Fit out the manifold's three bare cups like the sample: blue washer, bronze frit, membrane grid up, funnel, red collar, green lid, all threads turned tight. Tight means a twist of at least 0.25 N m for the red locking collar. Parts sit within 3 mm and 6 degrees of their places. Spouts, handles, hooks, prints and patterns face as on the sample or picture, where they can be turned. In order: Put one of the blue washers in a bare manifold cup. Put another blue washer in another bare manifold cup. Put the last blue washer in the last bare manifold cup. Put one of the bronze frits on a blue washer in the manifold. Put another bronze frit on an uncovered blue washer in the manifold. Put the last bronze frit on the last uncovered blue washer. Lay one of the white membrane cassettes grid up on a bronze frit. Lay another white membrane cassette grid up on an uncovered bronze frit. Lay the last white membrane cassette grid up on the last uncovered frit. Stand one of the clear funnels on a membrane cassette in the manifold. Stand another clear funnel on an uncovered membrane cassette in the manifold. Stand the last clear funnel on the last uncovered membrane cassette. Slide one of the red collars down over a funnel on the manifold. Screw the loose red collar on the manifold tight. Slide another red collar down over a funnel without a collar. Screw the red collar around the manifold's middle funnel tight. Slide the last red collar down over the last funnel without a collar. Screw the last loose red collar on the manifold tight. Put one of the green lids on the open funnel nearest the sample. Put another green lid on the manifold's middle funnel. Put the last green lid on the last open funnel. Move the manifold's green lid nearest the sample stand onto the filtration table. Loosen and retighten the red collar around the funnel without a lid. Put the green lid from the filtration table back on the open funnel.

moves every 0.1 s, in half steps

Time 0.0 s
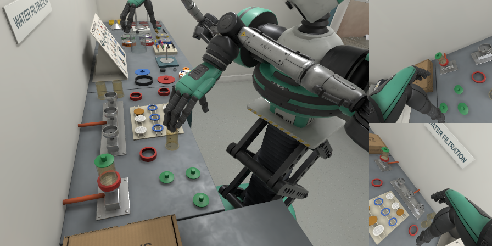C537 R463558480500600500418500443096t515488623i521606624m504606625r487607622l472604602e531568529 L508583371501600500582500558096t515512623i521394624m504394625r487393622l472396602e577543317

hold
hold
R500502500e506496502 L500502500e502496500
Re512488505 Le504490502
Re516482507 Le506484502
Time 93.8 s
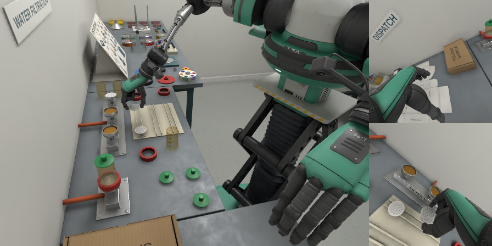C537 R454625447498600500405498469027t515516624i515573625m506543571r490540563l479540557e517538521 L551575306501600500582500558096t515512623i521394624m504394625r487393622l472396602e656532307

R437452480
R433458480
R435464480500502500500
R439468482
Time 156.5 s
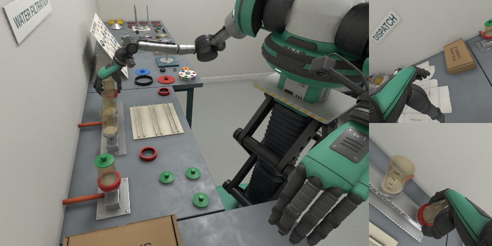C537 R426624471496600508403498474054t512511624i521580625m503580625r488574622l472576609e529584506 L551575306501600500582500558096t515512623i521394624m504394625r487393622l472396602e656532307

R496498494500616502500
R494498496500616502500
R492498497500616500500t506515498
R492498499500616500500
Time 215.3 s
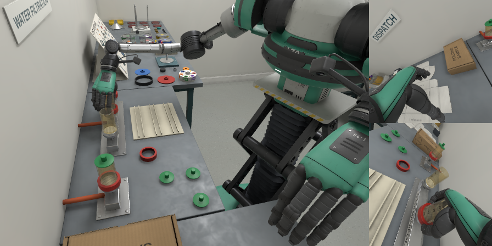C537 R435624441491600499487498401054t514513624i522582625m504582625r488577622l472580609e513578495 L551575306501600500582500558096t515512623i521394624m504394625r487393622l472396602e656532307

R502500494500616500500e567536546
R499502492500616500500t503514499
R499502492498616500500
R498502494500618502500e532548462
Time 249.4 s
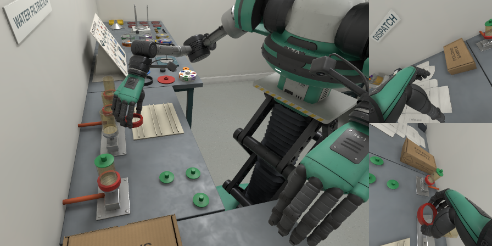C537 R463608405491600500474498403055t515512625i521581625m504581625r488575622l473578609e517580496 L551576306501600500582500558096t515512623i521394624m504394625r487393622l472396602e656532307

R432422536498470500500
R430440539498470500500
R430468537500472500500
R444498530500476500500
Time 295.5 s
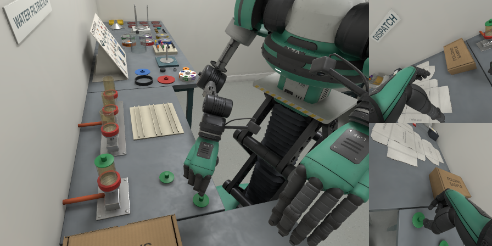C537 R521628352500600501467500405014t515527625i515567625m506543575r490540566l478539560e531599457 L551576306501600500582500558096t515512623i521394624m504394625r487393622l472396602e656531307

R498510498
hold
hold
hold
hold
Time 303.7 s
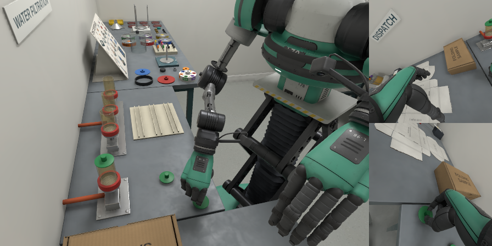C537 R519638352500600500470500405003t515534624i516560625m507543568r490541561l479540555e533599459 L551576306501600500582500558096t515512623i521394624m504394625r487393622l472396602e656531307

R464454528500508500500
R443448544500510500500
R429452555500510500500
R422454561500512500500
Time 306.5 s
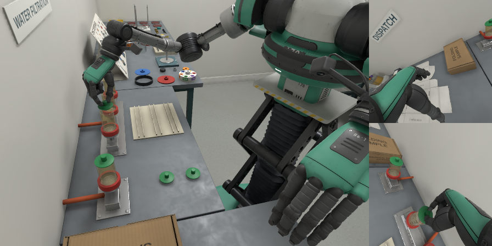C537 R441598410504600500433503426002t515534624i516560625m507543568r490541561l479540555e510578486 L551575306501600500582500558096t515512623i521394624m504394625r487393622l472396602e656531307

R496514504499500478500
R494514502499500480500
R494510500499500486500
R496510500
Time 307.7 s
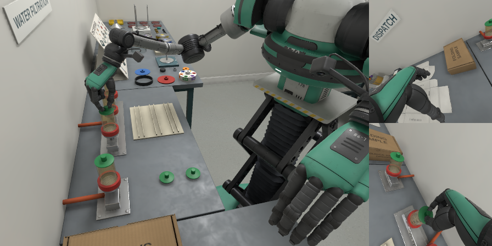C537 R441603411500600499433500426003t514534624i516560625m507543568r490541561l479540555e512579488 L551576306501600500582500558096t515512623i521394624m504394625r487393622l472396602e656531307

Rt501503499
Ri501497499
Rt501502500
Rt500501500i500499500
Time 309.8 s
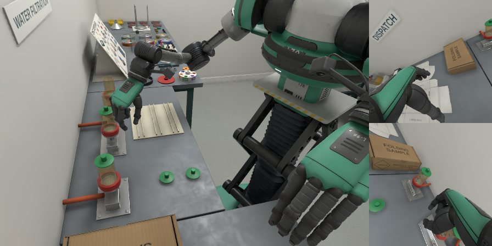C537 R466609393500600500437500422014t515526624i515567625m506543574r490540566l478539560e517587484 L551576306501600500582500558096t515512623i521394624m504394625r487393622l472396602e656531307

R578550441500496500500
R578548441500496500500
R576548443500494500500
R573548447500494500500
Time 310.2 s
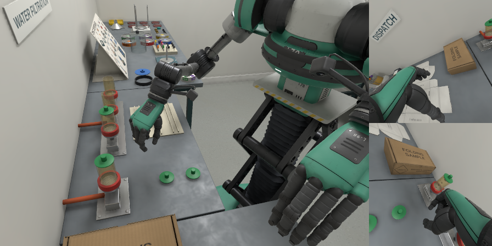C537 R482619381500600500440500420014t515526624i515567625m506543574r490540566l478539560e523593478 L551576306501600500582500558096t515512623i521394624m504394625r487393622l472396602e656531307

R565548452500496500500
R546542465
R529534478500498500500
R513520491
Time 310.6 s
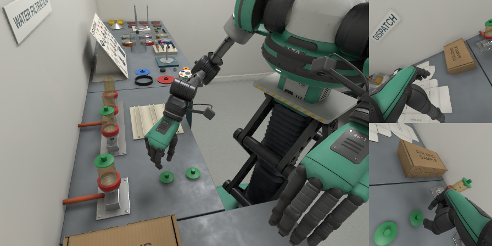C537 R493628373500600500441500419014t515526624i515567625m506543574r490540566l478539560e527596474 L551576306501600500582500558096t515512623i521394624m504394625r487393622l472396602e656531307

R504508498
hold
hold
R498516502
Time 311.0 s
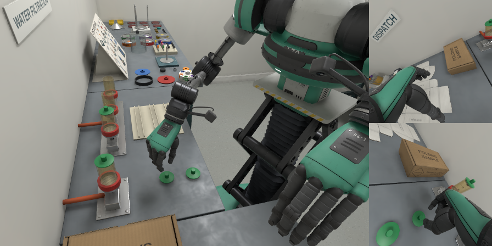C537 R493629373500600500442500419014t515526624i515567625m506543574r490540566l478539560e528597474 L551576306501600500582500558096t515512623i521394624m504394625r487393622l472396602e656531307

R500534502
R500544504
R500540502
R500534502
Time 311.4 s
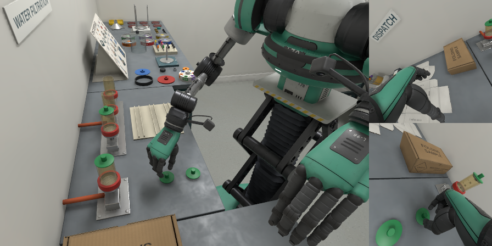C537 R493637373500600500442500419014t515526624i515567625m506543574r490540566l478539560e530598475 L551576306501600500582500558096t515512623i521394624m504394625r487393622l472396602e656531307

R500526500
R500516500
R500510500
hold
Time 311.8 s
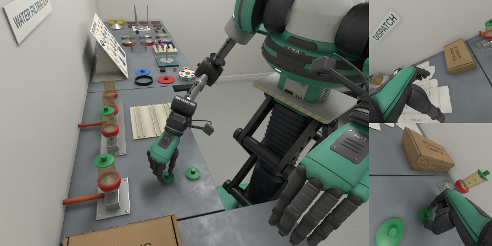C537 R493641373500600500442500419014t515526624i515567625m506543574r490540566l478539560e531598475 L551575306501600500582500558096t515512623i521394624m504394625r487393622l472396602e656531307

hold
R500502500500498500500t500502500i500499500
Rt500504500i500497500
hold
Rt500504500i500496500
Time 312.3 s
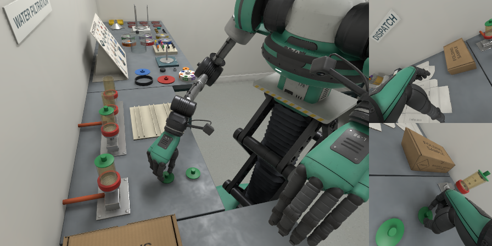C537 R493641373500600500442500418011t515529624i515566625m506543574r490540566l478539560e530598475 L551576306501600500582500558096t515512623i521394624m504394625r487393622l472396602e656531307

Rt500504500i500496500
Ri501496500
Rt500499500i501495500
Ri501494500
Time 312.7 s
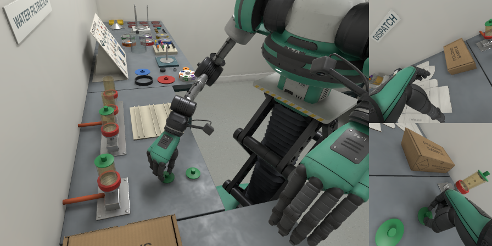C537 R493640373500600500442500418009t515530625i515564626m506543574r490540566l478539560e530598475 L551576306501600500582500558096t515512623i521394624m504394625r487393622l472396602e656531307

Ri501493500
Rt500502500i500496499
Rt501507498i501493497m500500499r500500499l501500499
Rt501508498i501493497m500500497r500500497l501500497
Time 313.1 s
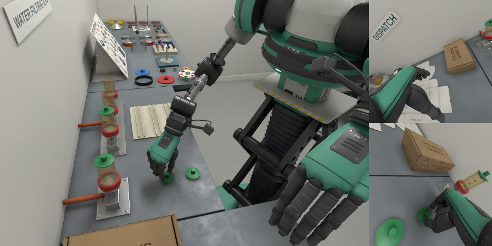C537 R493641373500600500442500418004t515531624i516558625m506544573r490540566l479539559e530598475 L551576306501600500582500558096t515512623i521394624m504394625r487393622l472396602e656531307

hold
Rm500500497r500500497l500500497
Rt500503500i500498500m500500497r500500497
Rm500500497l500501498
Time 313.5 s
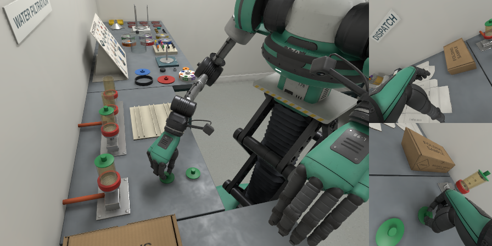C537 R493641373500600500442500418003t515532624i516558625m506544570r491540562l479539556e530598475 L551576306501600500582500558096t515512623i521394624m504394625r487393622l472396602e656531307

Rr499501498
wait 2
Rr500501500
R500500500
hold
R500498500
R500494500
R500488500
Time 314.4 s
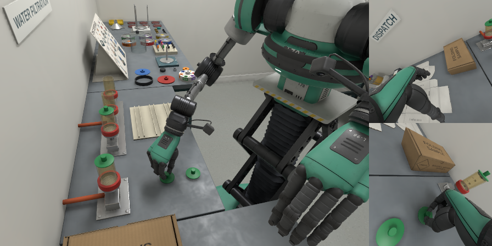C537 R493640373500600500442500418004t515532624i516558625m506544568r490541560l479540555e530598475 L551576306501600500582500558096t515512623i521394624m504394625r487393622l472396602e656532307

R498478502t500504499i500496499
R495456508500504500500
R487434517500506500500
R472424534500508500500
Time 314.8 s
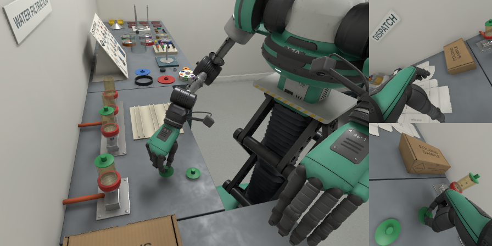C537 R492632375500600500441500420003t515532624i516558625m506544568r490541560l479540555e529597476 L551576306501600500582500558096t515512623i521394624m504394625r487393622l472396602e656531307

R457426549500510500500
R446432564500510500500e471472540
R440440570500510500500
R437446574500510500500
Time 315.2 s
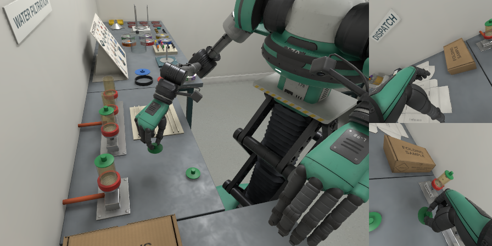C537 R482618387500600499435499424003t515532624i516558625m506544568r490541560l479540555e523592483 L551576306501600500582500558096t515512623i521394624m504394625r487393622l472396602e656532307

R437452574500510500500
R437452574502510500500
R437454574502510498500
R437452574500512498500
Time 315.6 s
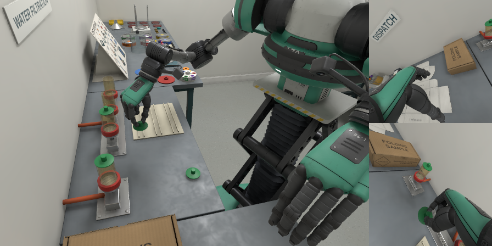C537 R468608402500600500430500429003t515532624i516558625m506544568r490541560l479540555e520586492 L551576306501600500582500558096t515512623i521394624m504394625r487393622l472396602e656532307

R437454574500512500500
R437452574500510500500
R435452574500510500500
R435452574502510500500
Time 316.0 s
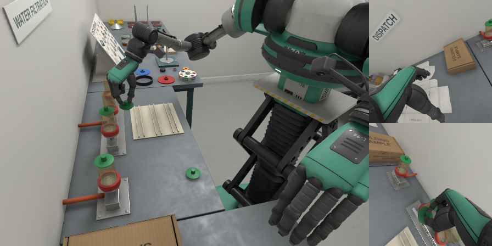C537 R455599417500600499425500434003t515532624i516558625m506544568r490541560l479540555e518579499 L551576306501600500582500558096t515512623i521394624m504394625r487393622l472396602e656532307

R435454576502510500500
R435458576500510502500
R435468576500510502500
R440494572500510500500
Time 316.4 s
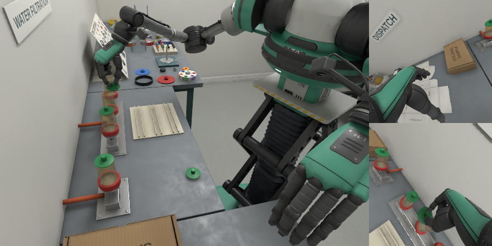C537 R441591432500600500420500440003t515532624i516558625m506544568r490541560l479540555e515574503 L551576306501600500582500558096t515512623i521394624m504394625r487393622l472396602e656532307

R448518561500510500500
R466536538500508500500
R483536517
R496524504
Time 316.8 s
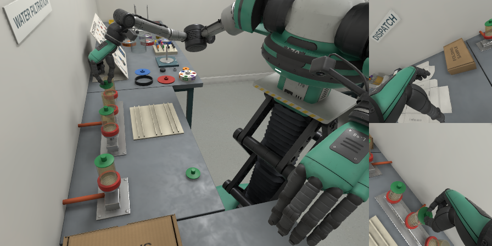C537 R434596441500600499417500444003t515532624i516558625m506544568r490541560l479540555e516573504 L551576306501600500582500558096t515512623i521394624m504394625r487393622l472396602e656532307

hold
hold
hold
R498506500499502492500
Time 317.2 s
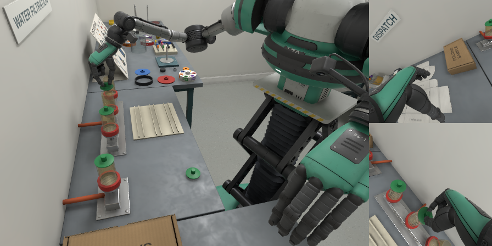C537 R434597441500600500417500444003t515532624i516558625m506544568r490541560l479540555e517574504 L551576306501600500582500558096t515512623i521394624m504394625r487393622l472396602e656532307

R494514500497502484500
R492518501495500478500
R492516501495500480500
R496512502497500486500
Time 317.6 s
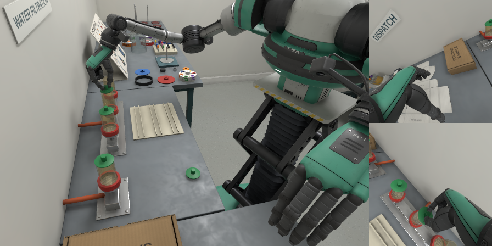C537 R433601441514599497417510444003t515532624i516558625m506544568r490541560l479540555e514573500 L551576306501600500582500558096t515512623i521394624m504394625r487393622l472396602e656532307

R498508502
R496506502502500502500
R496504500502500506500
R500504500503500514500
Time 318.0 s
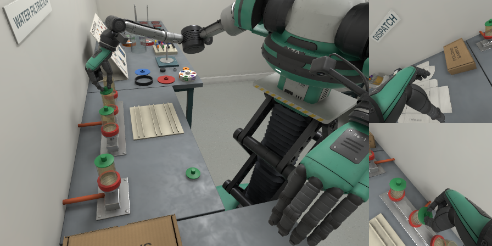C537 R432602441513599498417509444003t515532624i516558625m506544568r490541560l479540555e513574500 L551576306501600500582500558096t515512623i521394624m504394625r487393622l472396602e656532307

R506504498503500522500
R510506497505500522500
R508508497503500514500
R504506500500500506500
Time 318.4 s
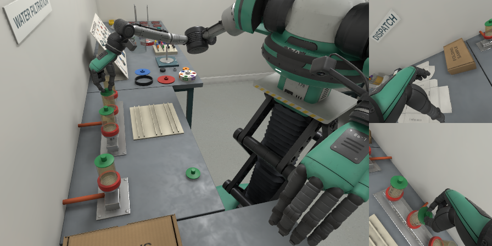C537 R433604441500600500417500445003t515532624i516557625m506544568r490541560l479540555e517575504 L551575306501600500582500558096t515512623i521394624m504394625r487393622l472396602e656532307

R500502500500500502500
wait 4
R500502500
R500504500
hold
hold
Rt500502500i500498500
Rt500499500i500499500
Ri500501500
Rt500498500i500502500
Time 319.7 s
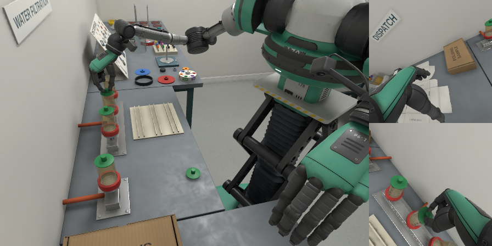C537 R433604441500600500417500445005t515531624i516558625m506544568r490541560l479540555e518576504 L551576306501600500582500558096t515512623i521394624m504394625r487393622l472396602e656532307

Rt500498500i500503500
hold
Rt500498500i499503500
hold
Rt500498500
hold
Ri499502500
hold
Rt500498501
R500496500t501493501i499509501m500500502r500500502l500500501
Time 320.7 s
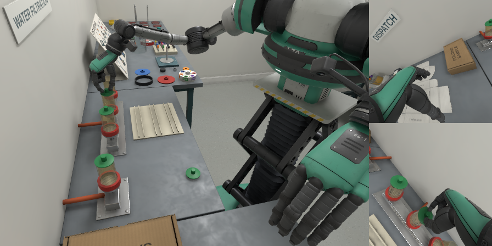C537 R433604441500600500417500445008t515529624i515561625m506544568r490541560l479540555e518576504 L551576306501600500582500558096t515512623i521394624m504394625r487393622l472396602e656532307

R500486502t501492501i499510501l500500502
R506470498500498500500t501495500i500505500m500500502r500500502l500500503
R517454489500494500500t500501500m500500502r500500502l500500502
R536464470500490500500t500503500i500498500m500500502r500500502l500500502
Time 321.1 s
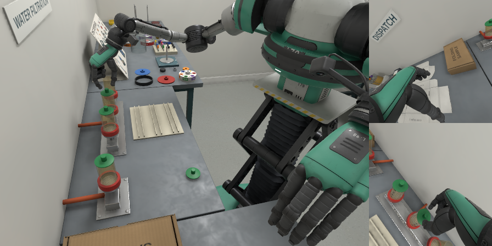C537 R435597439500600500418500443017t516524625i515568625m506544571r490541563l478540557e517574504 L551576306501600500582500558096t515512623i521394624m504394625r487393622l472396602e656532307

R561494450500488500500m500500502r500500502
R580522437500486500500m500500502
R586532434500486500500m500500502r500499501l501499501
R586534434500488500500t499501500m500500502r500499501
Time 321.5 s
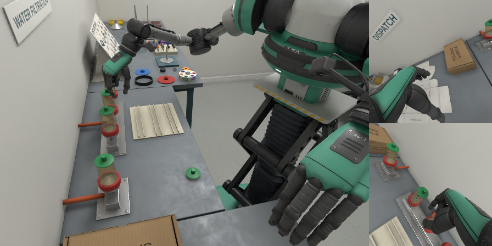C537 R451601427499600500424500435015t516526625i515567625m506543573r490541565l479540559e520577505 L551576306501600500582500558096t515512623i521394624m504394625r487393622l472396602e656532307

R584534434500488498500
R584534434500486498500r500500501
R584534432500486498500
R584534432500486500500
